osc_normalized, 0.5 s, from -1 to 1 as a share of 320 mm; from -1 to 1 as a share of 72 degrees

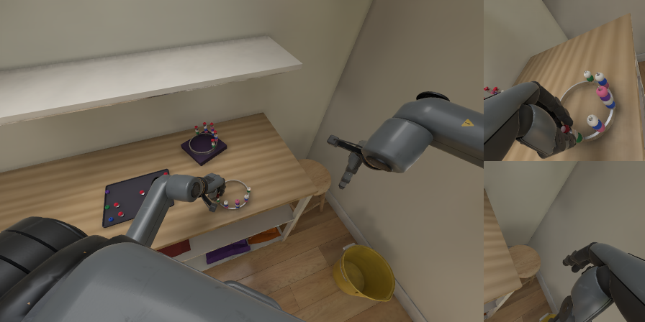R 520 -144 1074, 0 0 -100, 96 -28 0, 96, tips 17 -13 122, 29 106 123, 6 107 125, -18 107 121. L 411 244 852, -1 1 -100, -99 13 1, 9, tips 17 -34 124, 25 -59 125, 6 -58 125, -13 -40 66. Camera 120 28 1500, 58 23 -78, 36 -93 0

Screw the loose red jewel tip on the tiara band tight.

[0.000, 0.000, 0.000, 0.000, 0.000, 0.000, -1.00, 0.000, 0.000, 0.000, 0.000, 0.000, 0.000, 0.000, 0.000, 0.000, 0.000, 0.000, 0.000, -0.004, 0.002, -0.011, -0.001, 0.005, -0.357, 1.00, 0.003, -0.042, -0.010, -0.001, 0.011, -0.005, 0.000, 0.004, -0.004, 0.001, -0.001, -0.010]
